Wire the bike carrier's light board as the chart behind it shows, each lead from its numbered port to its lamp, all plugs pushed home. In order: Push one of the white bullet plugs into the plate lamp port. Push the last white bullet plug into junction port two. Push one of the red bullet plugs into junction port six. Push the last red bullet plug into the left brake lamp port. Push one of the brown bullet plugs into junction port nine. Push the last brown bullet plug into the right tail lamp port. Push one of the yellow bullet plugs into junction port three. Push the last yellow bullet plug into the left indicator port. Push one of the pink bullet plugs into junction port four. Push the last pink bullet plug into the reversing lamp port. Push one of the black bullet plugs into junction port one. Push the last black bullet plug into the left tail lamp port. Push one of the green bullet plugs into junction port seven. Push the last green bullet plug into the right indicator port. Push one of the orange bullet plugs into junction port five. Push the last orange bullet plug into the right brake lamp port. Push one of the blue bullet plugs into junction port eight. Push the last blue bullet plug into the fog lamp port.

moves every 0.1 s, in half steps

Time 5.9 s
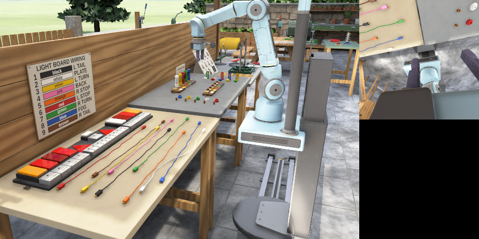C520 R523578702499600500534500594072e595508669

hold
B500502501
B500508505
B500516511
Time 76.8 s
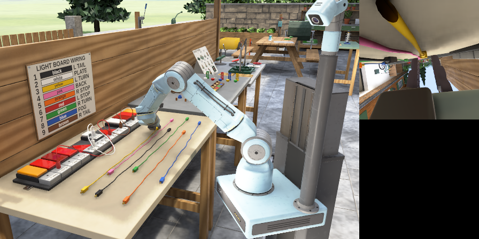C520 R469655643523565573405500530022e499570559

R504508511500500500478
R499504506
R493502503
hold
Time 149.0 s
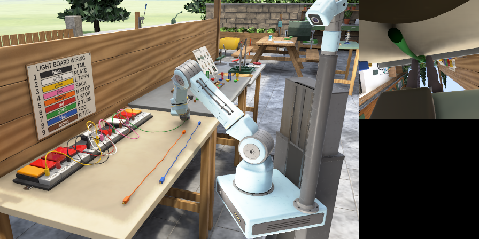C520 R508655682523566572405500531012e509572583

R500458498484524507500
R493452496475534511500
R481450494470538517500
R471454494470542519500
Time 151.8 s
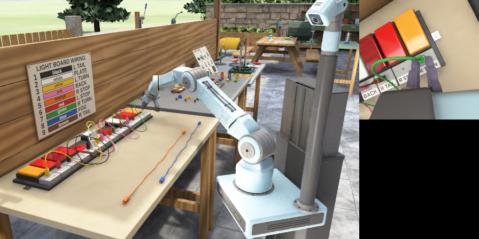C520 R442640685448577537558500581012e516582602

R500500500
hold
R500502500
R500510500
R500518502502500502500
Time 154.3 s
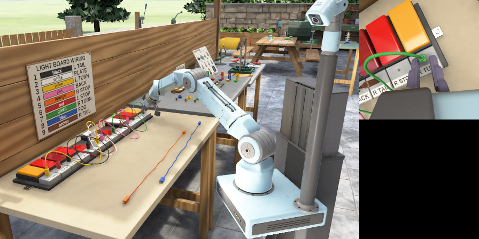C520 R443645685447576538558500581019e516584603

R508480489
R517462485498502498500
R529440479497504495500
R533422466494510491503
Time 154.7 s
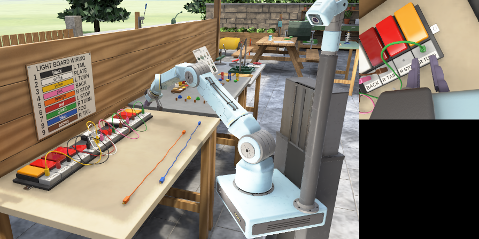C520 R448635681450578538560500580019e519576599

R535418448487516485500
R528432422483520480500
R522452396480522478500
R516478379478524477500
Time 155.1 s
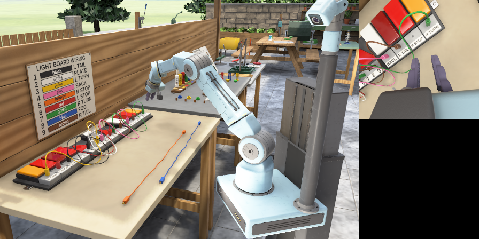C520 R453623662467588533571501570022e517564583

R511494370478524479500
R508502365478524479500e485472411
R506506365475524481500e486478418
R504510364475524483500
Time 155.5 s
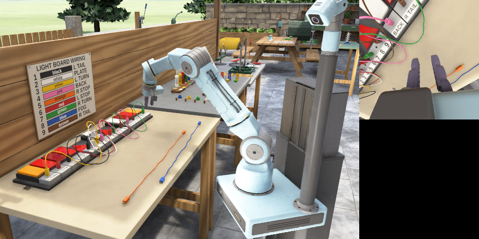C520 R456623633485596521583501556022e515557564

R506510367475524483500
R505514362473524482500
R501512360472522484500
R502512364472522488500
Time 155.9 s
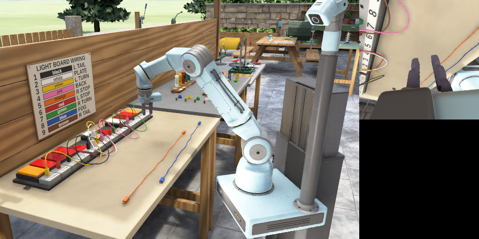C520 R457625604498600504591500541022e516553550

R502512364472524488500
R501512360470524488500
R501512362469522490500
R501512362469524494500
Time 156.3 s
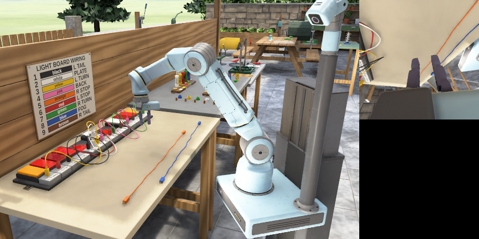C520 R458628574504598482597500524022e518550542

R499512359469524494500
R498510363471524494500
R498510363470524496500
R499512359470524498500
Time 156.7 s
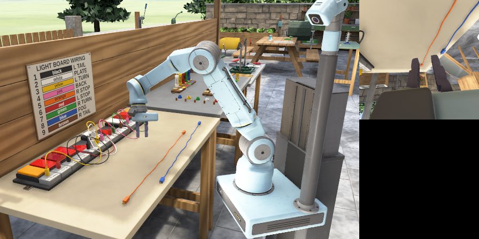C520 R458630544502592460600500506022e522548534

R498512365469522500500
R498512363469522502500
R496514365469524502500
R496518365469524504500e510502461
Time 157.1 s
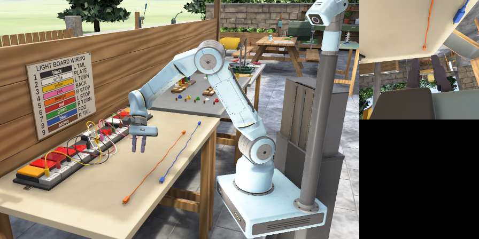C520 R458633515493580441599500488022e526546528

R495524371470524506500e504506460
R495536381472522507500e491510462
R493554401476520506500
R492562427483514505500
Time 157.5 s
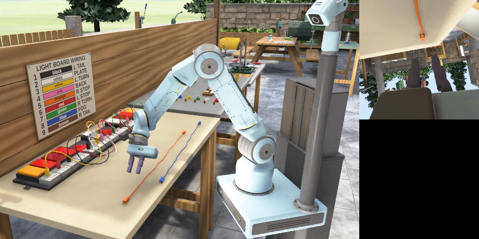C520 R457642491480567429596500473022e524548519

R494554456489508504500
R496534481
hold
R498504500
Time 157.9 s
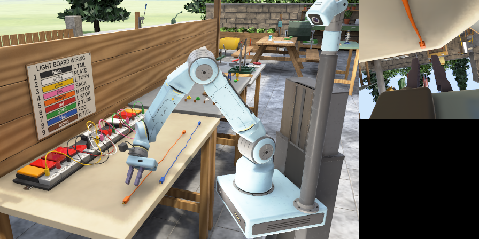C520 R457648487478564427596500471022e519552516

hold
hold
R498508491
R495516483
R491524472
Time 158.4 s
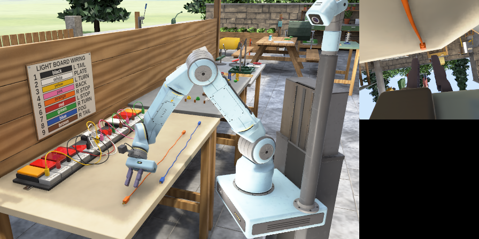C520 R456650485478564427596500471022e518554515

R490526469
R492526470
R493522474
R495516483
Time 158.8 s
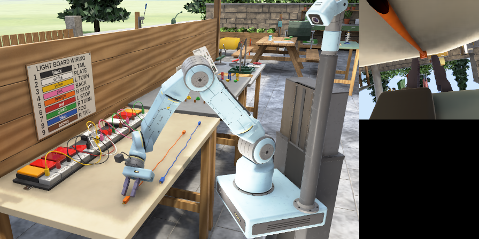C520 R454655479478564427596500471022e514558511

R496510489500498500478
R501504494
R505500497500500500500
hold
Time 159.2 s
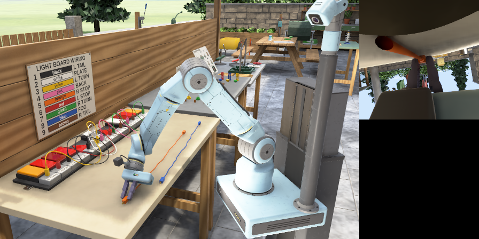C520 R454656477478564427596500472012e514558510

R502500500
hold
hold
hold
hold
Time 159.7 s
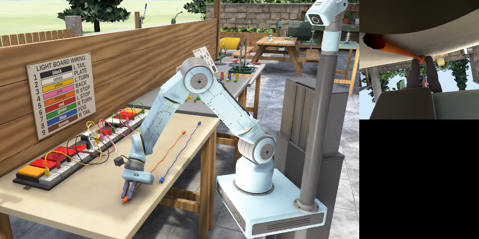C520 R454656477478564427596500472012e514558510

R500482502504496499500
R498462508509492498500
R495444526517482497500e529478506
R489438545524474494500e525480507
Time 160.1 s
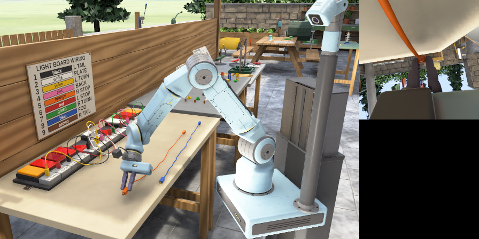C520 R454647481486571431598501481012e518555511

R483440568532470494500e512488513
R477452587536466495500
R472460601539462497500
R469464608540462502500
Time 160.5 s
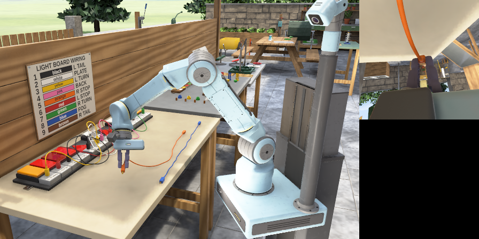C520 R448637500503587452600500507012e518554514

R469470608540462504500
R466472613540462506500
R466476613539462510500
R463478615538460512500
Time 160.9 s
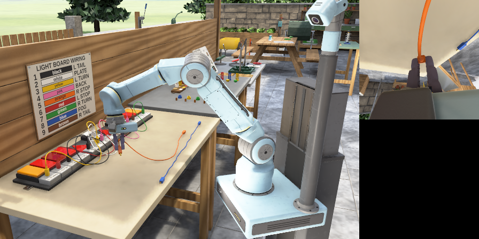C520 R441631524507598481594501535012e514556519

R464482613538462516500
R461486615537462518500
R462488613535460519500
R458490612532460523500
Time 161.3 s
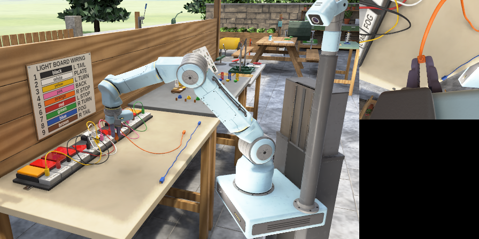C520 R432628549495600507580500560012e511557523

R457494614531460527500
R460496612529462528500
R458502610527462530500
R456504610524462531500
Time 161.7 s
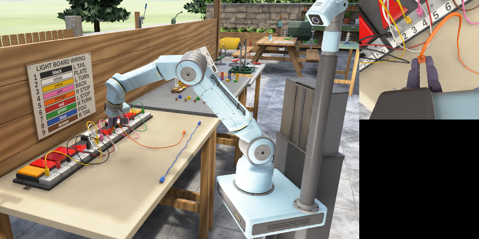C520 R423627573470593522559500580012e511556531

R455514605522462533500
R455526595520462534500
R461540576515470529500
R466554557510478524500
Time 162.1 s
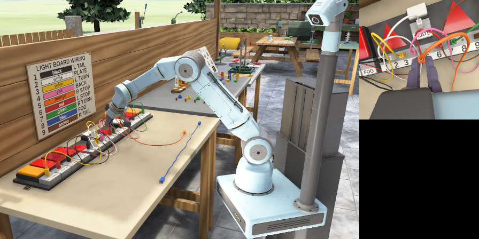C520 R413633591445580523538500592012e509558547

R476552530507486516500
R487538512
R496522501500498502500
hold
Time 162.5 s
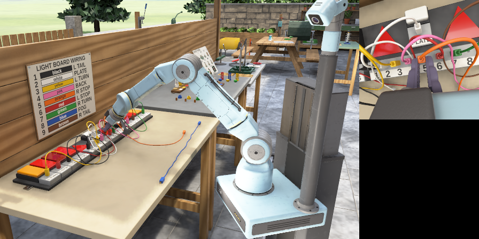C520 R411640594439577522534500594012e507561555

hold
hold
R500502500
R498510500
R498518502
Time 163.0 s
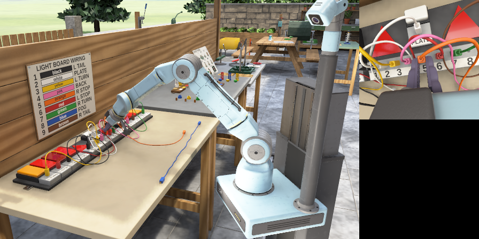C520 R411641594439577522534500594012e507562556

R500520502
R500518500
R500520498
R500524500
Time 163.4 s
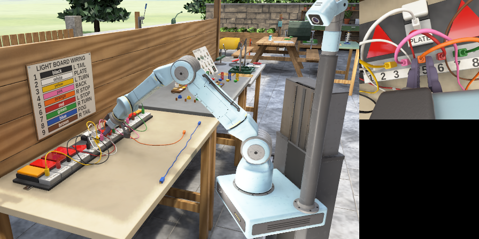C520 R410645594439576522534500594012e505563557

R500530500500500500500
R500530500
R500524500
hold
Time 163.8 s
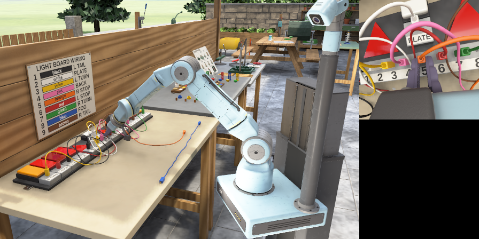C520 R411646594438575523534500594012e505564558

R498512500
R498502500
R500500500
hold
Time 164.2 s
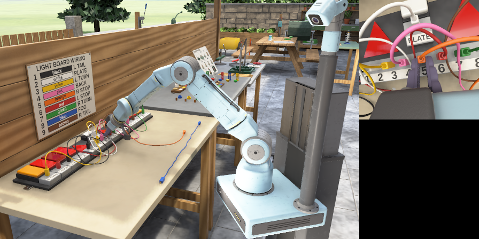C520 R410646594439576522534500594012e505564557

R500500500
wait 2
R500500500500500500510
R500500500500500500507
hold
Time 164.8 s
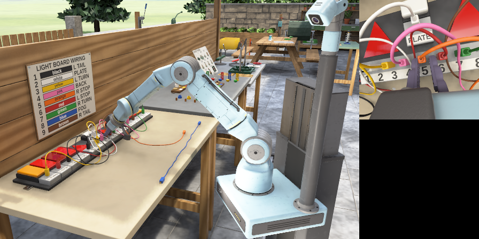C520 R410646594439576522534500594019e505564557

R500500500
R500498498
R503494494
R508486491
R512480492
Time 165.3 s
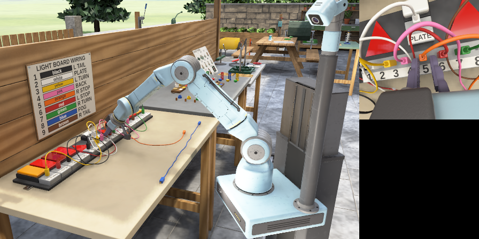C520 R411645593439576522534500594019e506563556

R520466492500498498500
R529450489497492493500
R535436487496484487503
R537432487494474478500e542470506
